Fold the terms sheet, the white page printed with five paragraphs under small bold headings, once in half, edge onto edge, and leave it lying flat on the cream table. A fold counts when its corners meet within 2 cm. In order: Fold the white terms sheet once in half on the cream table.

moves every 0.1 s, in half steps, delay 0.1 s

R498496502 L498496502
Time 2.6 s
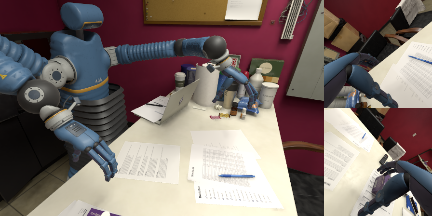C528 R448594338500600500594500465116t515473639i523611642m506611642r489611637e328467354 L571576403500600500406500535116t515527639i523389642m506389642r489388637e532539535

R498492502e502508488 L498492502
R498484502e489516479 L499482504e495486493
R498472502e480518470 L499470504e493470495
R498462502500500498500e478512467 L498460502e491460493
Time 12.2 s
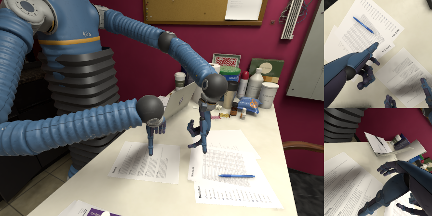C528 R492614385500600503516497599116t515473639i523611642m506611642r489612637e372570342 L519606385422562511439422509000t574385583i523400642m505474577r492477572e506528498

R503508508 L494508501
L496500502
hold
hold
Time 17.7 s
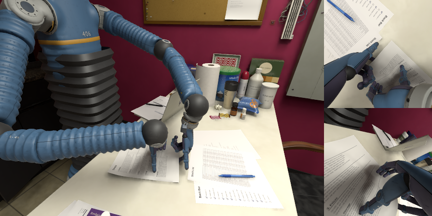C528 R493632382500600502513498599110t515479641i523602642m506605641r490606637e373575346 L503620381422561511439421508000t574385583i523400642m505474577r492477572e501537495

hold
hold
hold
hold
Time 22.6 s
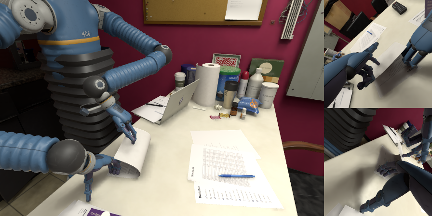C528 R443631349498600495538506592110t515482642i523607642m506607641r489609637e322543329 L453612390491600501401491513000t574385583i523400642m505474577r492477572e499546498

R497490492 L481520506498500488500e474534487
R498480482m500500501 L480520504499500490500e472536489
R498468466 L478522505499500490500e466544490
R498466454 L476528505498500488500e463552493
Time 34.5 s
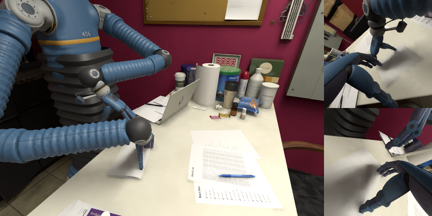C528 R479632385501600501509499600111t516482642i523607642m507607641r489609637e361574343 L448603400491600501401491514116t515527639i523390642m506389642r489389638e499552505

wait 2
R498508502
R498504502
R498498500
R498492500
R498484502
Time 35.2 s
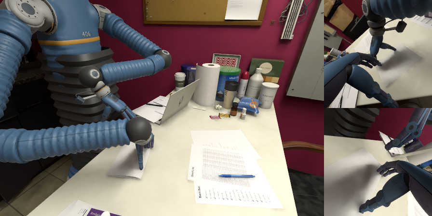C528 R479631384501600500509500600110t516482642i523607642m506608642r489609637e361574343 L448604400491600501401491514116t515527639i523390642m506389642r489389638e499552505

R499476504
R499468504
R498462502
R498458500
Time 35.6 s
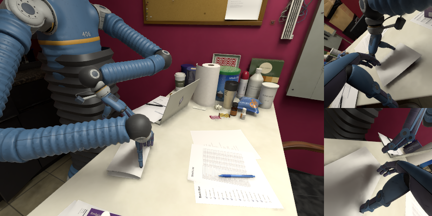C528 R479628385500600501509499600110t515482642i523607642m506608642r489609637e361573342 L448603400491600501401491514116t515527639i523390642m506389642r489389638e499552505

R496458502
R496472502
hold
hold
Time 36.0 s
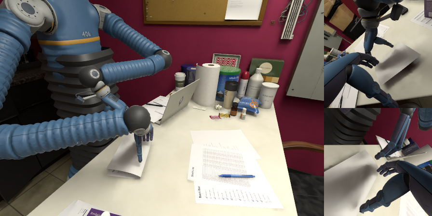C528 R478621384501600501509499600110t515482642i523607642m506608642r489609637e360570340 L448603400491600501401491514116t515527639i523390642m506389642r489389638e499552505

hold
hold
hold
hold
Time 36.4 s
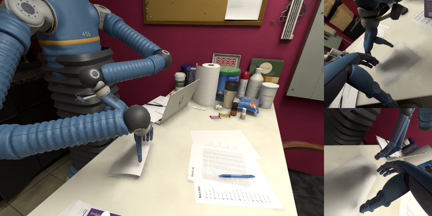C528 R478621384500600501509499600110t515482642i523607642m506608642r489609637e360571340 L448603400491600501401491514116t515527639i523390642m506389642r489389638e499552505

hold
hold
hold
hold
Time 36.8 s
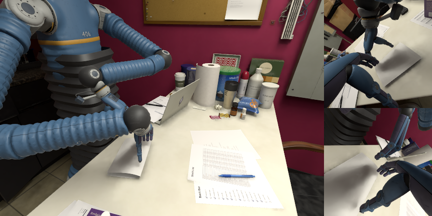C528 R478621384500600501509499600110t515482642i523607642m506608642r489609637e360571340 L448603400491600501401491514116t515527639i523390642m506389642r489389638e499552505

R496500484
R494504467
R493512461
R496518466
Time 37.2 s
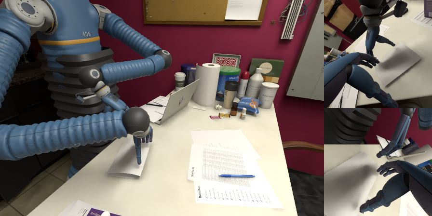C528 R478622381500600501509499600110t515482642i523607642m506608642r489609637e359570339 L448603400491600501401491514116t515527639i523390642m506389642r489389638e499552505

R499528478
R501536490
R502538500e507508507
R502534502
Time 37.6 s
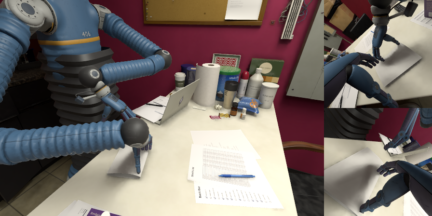C528 R478629375500600501509499600110t515482642i523607642m506608642r489609637e359571340 L448603400491600501401491514116t515527639i523390642m506389642r489389638e499552505

R500520502
hold
hold
hold
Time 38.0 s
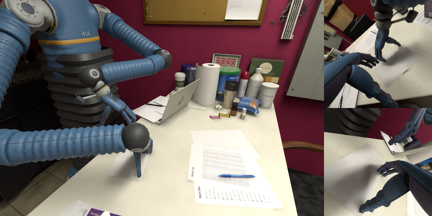C528 R478632376501600501509499600110t515482642i523607642m506608641r489609637e359571340 L448603400491600501401491514116t515527639i523390642m506389642r489389638e499552505

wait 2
R498506502
R498498502
R499480504
R497462508
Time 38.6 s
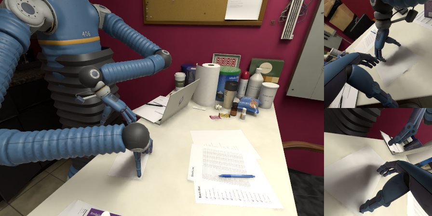C528 R478631376500600501509499600110t515482642i523607642m506608642r489609637e359570340 L448604400491600501401491514116t515527639i523390642m506389642r489389638e499552505

R498456514
R499464524
R503478552
R506490578
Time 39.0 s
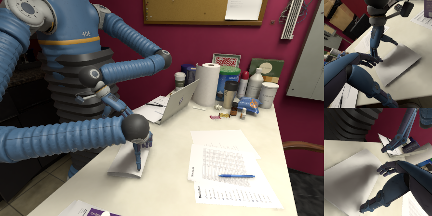C528 R478624381500600501509499600110t515482642i523607642m506608642r489609637e360570340 L448603400491600501401491514116t515527639i523390642m506389642r489389638e499552505

R507500574
R506508550
R503524526
R502536512
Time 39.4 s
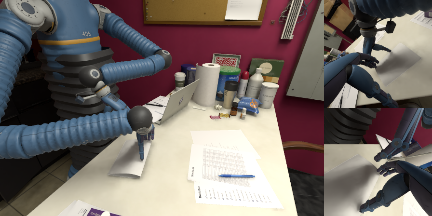C528 R480627392500600501509499600110t515483642i523607642m506608642r489609637e362574343 L448603400491600501401491514116t515527639i523390642m506389642r489389638e499552505

R501536504
R502528502
R500514502
hold
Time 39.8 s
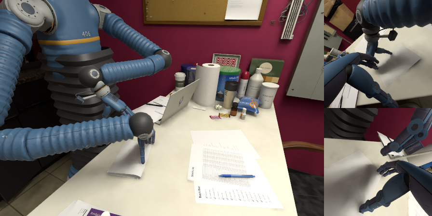C528 R480632392501600501509499600111t516482642i523607642m507607641r489609637e363576344 L448603400491600501401491514116t515527639i523390642m506389642r489389638e499552505

hold
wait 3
R500508500
R500506500
R500502500
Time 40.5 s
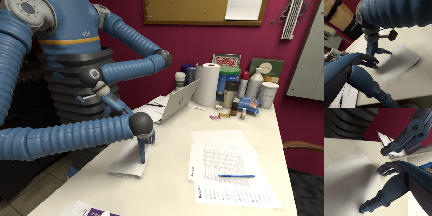C528 R480632392501600501509499600110t516482642i523607642m507608641r489609637e363576344 L448603400491600501401491514116t515527639i523390642m506389642r489389638e499552505

R498496502
R498488502
R498480502
R498472502
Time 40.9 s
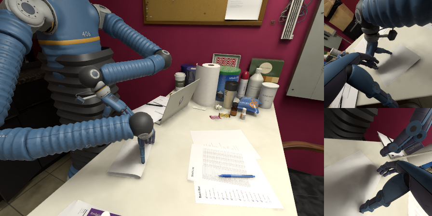C528 R480631392500600501509499600110t515482642i523607642m506608642r489609637e363575344 L448604400491600501401491514116t515527639i523390642m506389642r489389638e499552505

R498466502
R498456500
R496452499
R496466501
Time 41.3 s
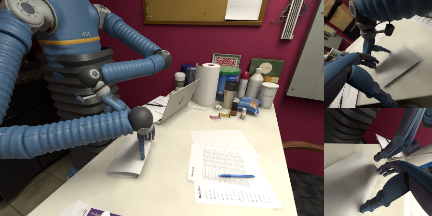C528 R480623392501600501509499600110t515482642i523607642m506608642r489609637e363573342 L448603400491600501401491514116t515527639i523390642m506389642r489389638e499552505

hold
R498496502
hold
hold
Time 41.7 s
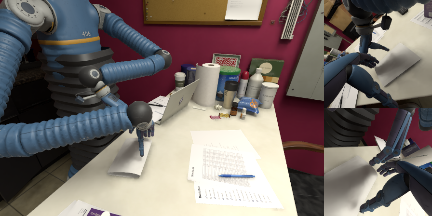C528 R479621392500600501509499600110t515482642i523607642m506608642r489609637e363572342 L448603400491600501401491514116t515527639i523390642m506389642r489389638e499552505

hold
hold
hold
hold
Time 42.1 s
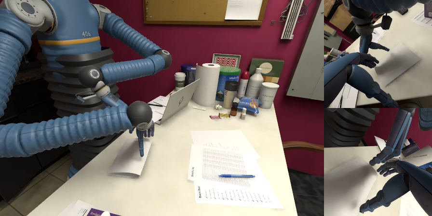C528 R479621392500600501509499600110t515482642i523607642m506608642r489609637e363572342 L448603400491600501401491514116t515527639i523390642m506389642r489389638e499552505

hold
hold
R501486490t500494498i500499500m500499500r500499500
R503474475t500491497i500502500m500502500r500502500
R504458455500502500500i500504500m500503500r500503500
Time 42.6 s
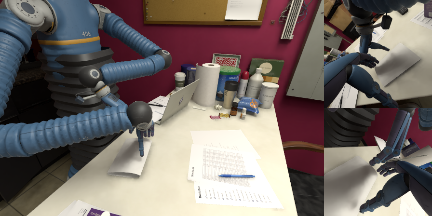C528 R480619390500600501509499600113t515479641i523607642m506607642r489608637e363571341 L448603400491600501401491514116t515527639i523390642m506389642r489389638e499552505

R504446439500504500500
R507436429500504500500
R509434424500504500500t500499500
R507434425500504500500
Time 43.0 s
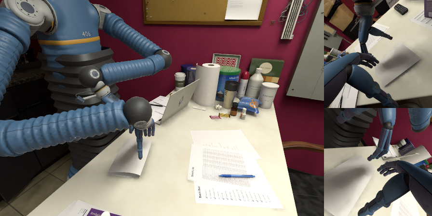C528 R481610379501600501511499599116t515474639i523611642m506610642r489611637e362566337 L448603400491600501401491514116t515527639i523390642m506389642r489389638e499552505

R506440433502504500500
R506454449
R504468467
R500482486
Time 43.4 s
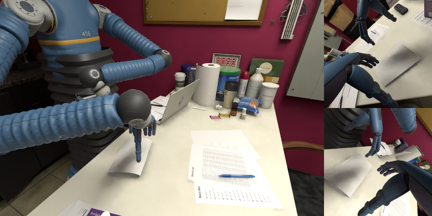C528 R482599364501600502514497599116t515473639i523611642m506610642r489611637e362559333 L448603400491600501401491514116t515527639i523390642m506389642r489389638e499552505

hold
hold
hold
hold
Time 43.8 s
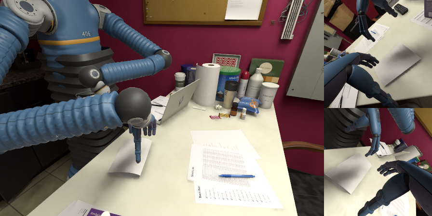C528 R482597362501600502514498599116t515473639i523611642m506610642r489611637e363559333 L448603400491600501401491514116t515527639i523390642m506389642r489389638e499552505

hold
hold
hold
hold
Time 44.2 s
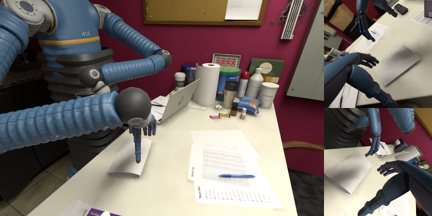C528 R482597362501600502514498599116t515473639i523611642m506610642r489611637e363559333 L448603400491600501401491514116t515527639i523390642m506389642r489389638e499552505

hold
hold
hold
hold
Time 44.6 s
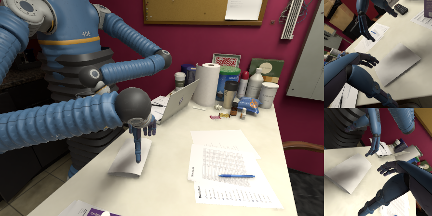C528 R482597362501600502514498599116t515473639i523611642m506610642r489611637e363559333 L448603400491600501401491514116t515527639i523390642m506389642r489389638e499552505

done
